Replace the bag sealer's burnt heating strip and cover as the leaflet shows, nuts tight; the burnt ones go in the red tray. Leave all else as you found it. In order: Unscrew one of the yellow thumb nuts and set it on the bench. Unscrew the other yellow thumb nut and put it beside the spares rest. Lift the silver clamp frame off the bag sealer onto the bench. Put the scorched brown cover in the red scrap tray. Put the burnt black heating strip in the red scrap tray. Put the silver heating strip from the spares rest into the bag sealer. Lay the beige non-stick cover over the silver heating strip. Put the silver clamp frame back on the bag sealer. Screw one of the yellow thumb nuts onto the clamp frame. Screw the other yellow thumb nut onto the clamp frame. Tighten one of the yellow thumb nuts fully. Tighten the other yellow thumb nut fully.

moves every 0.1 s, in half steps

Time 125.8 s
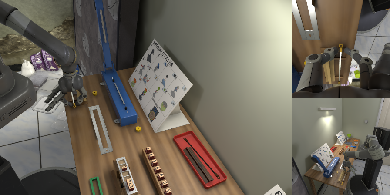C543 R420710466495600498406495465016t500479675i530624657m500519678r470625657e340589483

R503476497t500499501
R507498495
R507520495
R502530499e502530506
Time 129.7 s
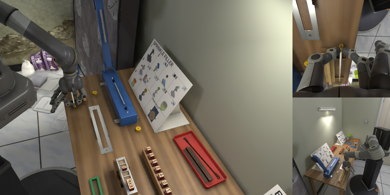C543 R420711467495600499406495465002t500486675i530605672m500511677r470605672e340591484

R499498498505500502500r500492504
R499494498510500505500i500494503
R501490497513500506500i500494503r500496502
R503480497512500504500r500496502
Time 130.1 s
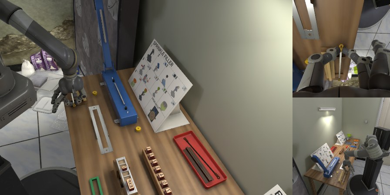C543 R420710466492599506406495465002t500486675i530597675m500511677r470597675e345588485

R501470497510500503500
R500462500e507468495
R500462500e499468492
R500476500e500480494
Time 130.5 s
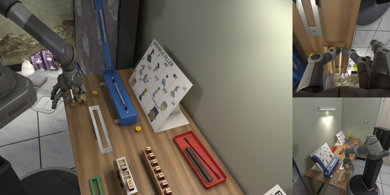C543 R420702466491599510407495465002t500486675i530595676m500511677r470595677e346581484

Re499494498
hold
R500500500
R500496500
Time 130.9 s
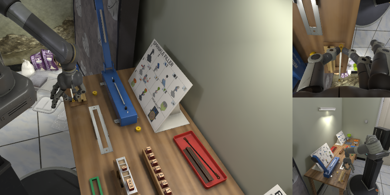C543 R420701466491599509407495465002t500486675i530595676m500511677r470595677e346580484

R500484500
R502468499
R506444498501500502500
R518428496
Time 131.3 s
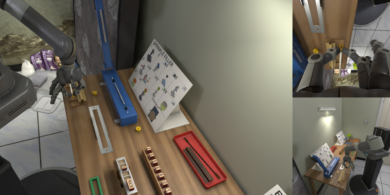C543 R421692466491599510407495465002t500486675i530595676m500511677r470595677e346573482

R550438491
R582458485e579478518
R602480482
R608494480
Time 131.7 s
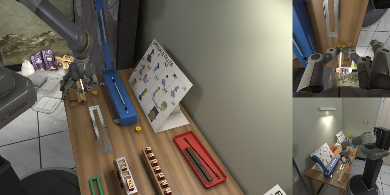C543 R439684462490599510407494465002t500486675i530595676m500511677r470595677e362567484

R609498478501500502500
R609498478
R609498478
R607498478
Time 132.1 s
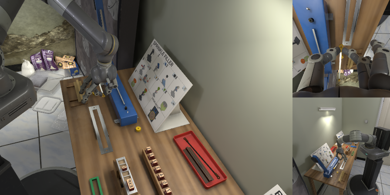C543 R463684457489599510407493464002t500486675i530595676m500511677r470595677e389568487

R607498478500500500500
R605500479
R589512483e578532491
R565524487499500498500e557538494
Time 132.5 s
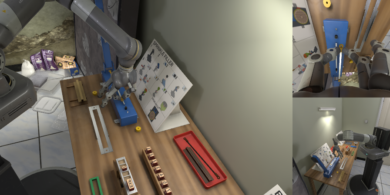C543 R484685452488599509407492464002t500486675i530595676m500511677r470595677e410573484

R534532494
R512530498
R500518500
hold
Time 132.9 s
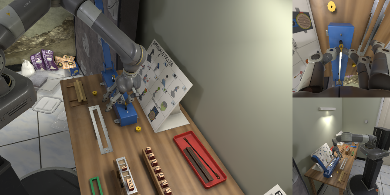C543 R487691452488599509407492464002t500486675i530595676m500511677r470595677e415578483

Rt500527486i500499500m500457472
R500500500
hold
hold
R500506500
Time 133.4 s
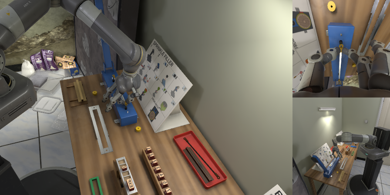C543 R487691452489599509407493464002t500486675i530594676m500511677r470595677e415578483

R500512500503500501500
R500512500
R500510500503500501500
R501508502
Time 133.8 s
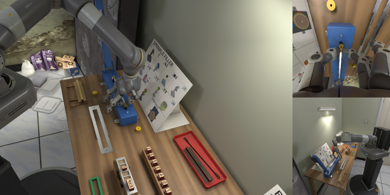C543 R487693452488599511407493464002t500486675i530594676m500511677r470595677e417579483

R501508502
R500508500
R497506499
R499504498
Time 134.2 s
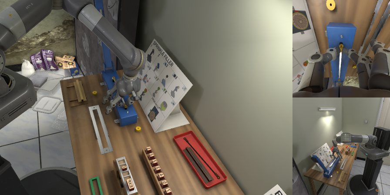C543 R487695452488599511407493464002t500486675i530594676m500511677r470595677e417580483

R500504500498500501500
R501504502495500498500
R501502502492500496500
R498500501492502496500
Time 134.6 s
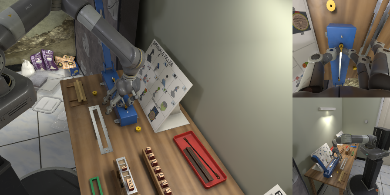C543 R487695452489599507407492465002t500486675i530594676m500511677r470595677e415582484

R500500500492502496500
R501500502492500496500
R499500503493498498500
R498502501495496498500
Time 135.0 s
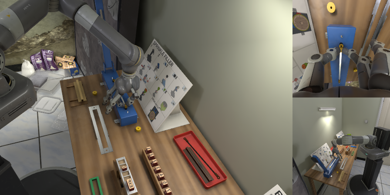C543 R487696452491600501407492465002t500486675i530594676m500511677r470595677e411584486

R500502500495498498500
hold
R500500500497502499500
hold
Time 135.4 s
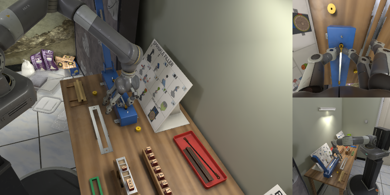C543 R487696452492600499407493465002t500486675i530594676m500511677r470595677e409585487

hold
Rt500520490m500466480
Rt500507497m500487495
Rt500499500m500501500
Rt500498500m500502500
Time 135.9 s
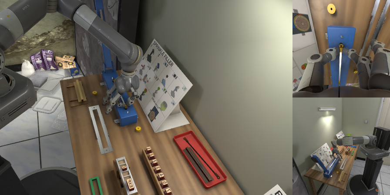C543 R487696452493600499407493465005t500484675i530594676m500512678r470595677e409585487

Rt500497500m500503500
Rt500496500m500503500
Rt500494500i500514493m500506500r500515492
Rt500493501i500520489r500522487
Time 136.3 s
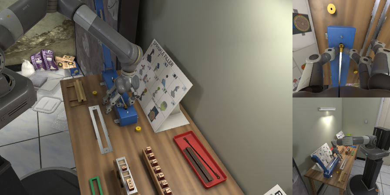C543 R487696452493600499407493465013t500481675i530600674m500517678r470601674e409585487

Rt500493501i500522487r500523486
Rt500494501i500516489r500516489
Rt500495501i500512491r500510492
R500500500t500495501i500508493r500506495
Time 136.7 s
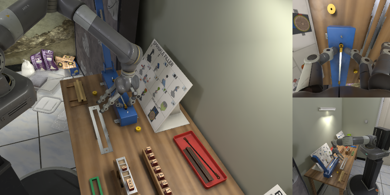C543 R487695452493600499407493465020t500476675i530621660m500520678r470621660e409585487

R500496500
R500480500t500497501r500503497
R500462500t500502501i500503497
R500456500t500505500i500503497
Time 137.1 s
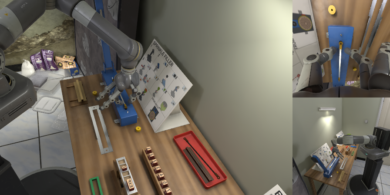C543 R487690452493600499407493465023t500474676i530620661m500520678r470624657e408582487

R500462500i500503497
R500478500
R500492500i500503497
Ri500503497
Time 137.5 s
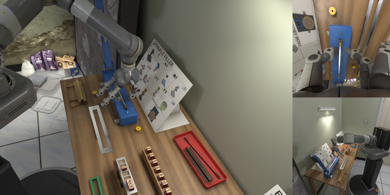C543 R487686452493600499407493465019t500478676i530617663m500520678r470624657e407578486

Ri500503497
Ri500506495
Rt500490504m500510504
Rt500467508i500506495m500533507
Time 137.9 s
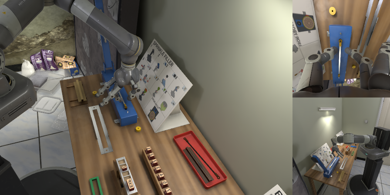C543 R487686452493600499407493465026t500474678i530621661m500524680r470624657e407578486

Rt500443504i500505495m500552504
Rt500442498m500560496
Rt500453492i500504496m500543493
Rt500474493i500503497m500524494
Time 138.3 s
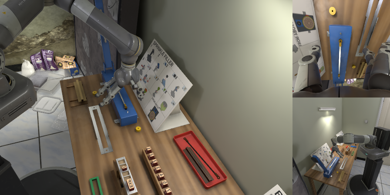C543 R487686452493600499407493465147t500415679i530620661m500585680r470624657e407578486

Ri500503497
Rt500495498
R500498500t500502499i500505495m500496500
R500484500t500511499m500488500
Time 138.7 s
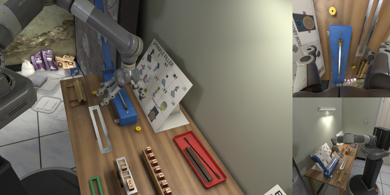C543 R487685452492600499407493465152t500410677i530619662m500587679r470624657e407578486

R495472504
R474472516496500499500t500510499m500490499
R451482530490500497500t500508499m500490499e425502516
R440496539490498495500t500507500m500489500e408516521
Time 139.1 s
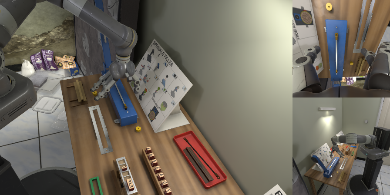C543 R480680457494600495406493465126t500423676i530619662m500572678r470624657e398576488

R438508540490498495500t500507500m500488500
R438514540490500495500t500507500m500488500
R438514540490500495500t500507500m500488500
R436514540490498495500t500508500m500488500
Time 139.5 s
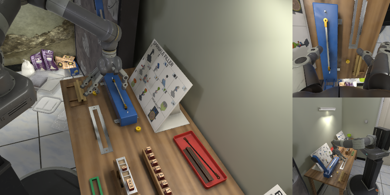C543 R466683466499599487406494465105t500430676i530619662m500558678r470624657e378581491

R438514540488498496500t500508499m500488500
R438514540488498496500t500509499m500488497
R437514542490498495500t500509500m500488492
R436514540490500495500t500509500m500488487
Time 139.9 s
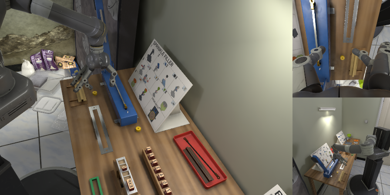C543 R452686475503598479407495465080t500439676i530619662m500543673r470624657e358587489

R438516540490500495500t500510500m500488485
R438516540490498497500t500510500m500489489
R438514540490498497500t500510497m500489494
R437514542490500495500t500512490m500490498e438532476
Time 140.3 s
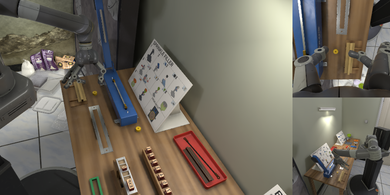C543 R438689484506595471407495465055t500451675i530619662m500529660r470624657e343593485

R438514540490500495500t500512486m500495500e444534475
R438516540490498495500t500512485m500495500
R440522539490498497500t500511489m500497500
R448534532490500497500t500509494m500497500
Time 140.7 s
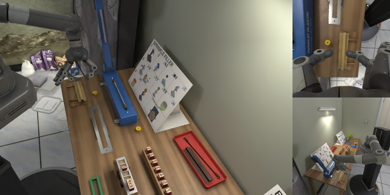C543 R425693493510593464407496464034t500466658i530619662m500523660r470625657e332600480

R457544522492500496500t500507498
R476542511t500505500
R492534501t500506501
R501520497501500502500t500504500i500505495m500497499r500499501
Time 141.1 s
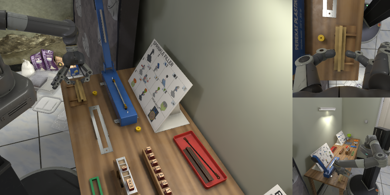C543 R420702494512591461407497464026t500473657i530619662m500522660r470625657e329607478

Rt500507498i500503498m500489495r500495505
Rt500501500i500506495m500497499r500500501
Rt500506498i500503497m500492496r500496503
Rt500500501i500504496m500506503r500502498
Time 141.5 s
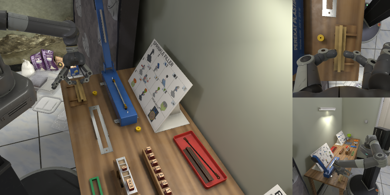C543 R420702494511591461407496464015t500477657i530622659m500515657r470620661e330608478

Ri500502498r500503497
R501502497m500507503r500503497
R502518495t500499501r500505496
R504534494499500498500r500505496
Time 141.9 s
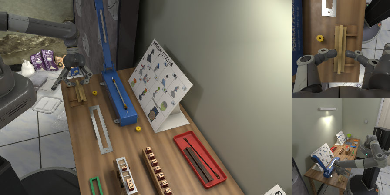C543 R421705494511591461407496464022t500476658i530625657m500522660r470620661e330609478

R503538497r500503497
R499534498r500504497
R499520498
R500508500500500500500
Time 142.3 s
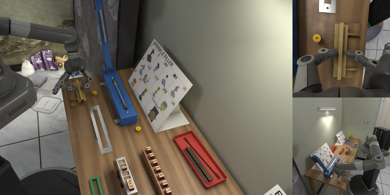C543 R421711493512591461407497464023t500476658i530625657m500522660r470624657e330614478

hold
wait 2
Rt500505500m500495500
hold
Rt500505500
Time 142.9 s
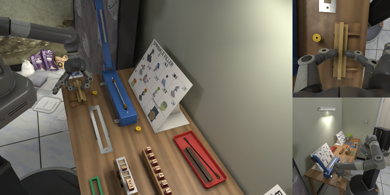C543 R421711494512591461407497464017t500479658i530625657m500519660r470624657e330614478

Rt500504500m500495500
Rt500503500m500495500
Rt500503500m500495500
Rt500504500m500495500
